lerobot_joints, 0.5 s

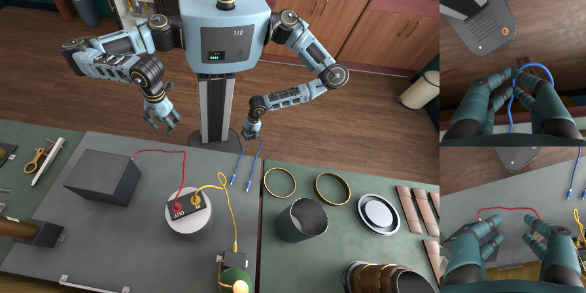R joints 79 74 -66 129 97 -103 -3, 366 -265 290, 0 0 -100, 53 85 0, 34, tips 18 -25 131, 19 26 131, -19 25 131, -19 -25 131. L joints 67 41 -116 125 50 -69 -24, 265 118 6, 0 0 -100, 49 87 0, 0, tips 18 2 130, 19 -7 132, -19 -5 132, -19 5 132. Torso joints 740. Base. Camera 823 -171 846, -52 13 -85, 17 98 4
{"right_j1.pos": 79.3, "right_j2.pos": 73.7, "right_j3.pos": -65.7, "right_j4.pos": 128.9, "right_j5.pos": 96.7, "right_j6.pos": -102.7, "right_j7.pos": -2.5, "right_grip.pos": 31, "right_thumb_x.pos": 18.2, "right_thumb_y.pos": -24.8, "right_thumb_z.pos": 131.1, "right_index_x.pos": 18.6, "right_index_y.pos": 25.5, "right_index_z.pos": 130.5, "right_middle_x.pos": -18.6, "right_middle_y.pos": 25.4, "right_middle_z.pos": 130.7, "right_ring_x.pos": -18.6, "right_ring_y.pos": -25.2, "right_ring_z.pos": 130.8, "left_j1.pos": 67.4, "left_j2.pos": 41.4, "left_j3.pos": -116.3, "left_j4.pos": 125.4, "left_j5.pos": 49.9, "left_j6.pos": -69.2, "left_j7.pos": -23.6, "left_grip.pos": 0, "left_thumb_x.pos": 18.0, "left_thumb_y.pos": 2.1, "left_thumb_z.pos": 130.1, "left_index_x.pos": 18.6, "left_index_y.pos": -6.9, "left_index_z.pos": 132.0, "left_middle_x.pos": -18.6, "left_middle_y.pos": -5.4, "left_middle_z.pos": 132.0, "left_ring_x.pos": -18.6, "left_ring_y.pos": 5.3, "left_ring_z.pos": 131.9, "t1.pos": 740.1, "forward.pos": 0.0, "left.pos": 0.0, "turn_left.pos": 0.0}

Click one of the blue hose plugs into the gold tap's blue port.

{"right_j1.pos": 80.6, "right_j2.pos": 50.1, "right_j3.pos": -69.7, "right_j4.pos": 123.1, "right_j5.pos": 91.7, "right_j6.pos": -104.2, "right_j7.pos": 13.8, "right_grip.pos": 31, "right_thumb_x.pos": 18.2, "right_thumb_y.pos": -24.7, "right_thumb_z.pos": 131.1, "right_index_x.pos": 18.6, "right_index_y.pos": 25.6, "right_index_z.pos": 130.5, "right_middle_x.pos": -18.6, "right_middle_y.pos": 26.1, "right_middle_z.pos": 130.9, "right_ring_x.pos": -18.6, "right_ring_y.pos": -25.8, "right_ring_z.pos": 131.0, "left_j1.pos": 80.6, "left_j2.pos": 50.0, "left_j3.pos": -108.9, "left_j4.pos": 132.2, "left_j5.pos": 67.5, "left_j6.pos": -75.1, "left_j7.pos": -32.6, "left_grip.pos": 27, "left_thumb_x.pos": 18.6, "left_thumb_y.pos": 25.3, "left_thumb_z.pos": 130.8, "left_index_x.pos": 18.6, "left_index_y.pos": -25.3, "left_index_z.pos": 131.0, "left_middle_x.pos": -18.6, "left_middle_y.pos": -26.8, "left_middle_z.pos": 131.1, "left_ring_x.pos": -18.6, "left_ring_y.pos": 26.9, "left_ring_z.pos": 131.2, "t1.pos": 740.3, "forward.pos": 0.1, "left.pos": 0.0, "turn_left.pos": 0.0}
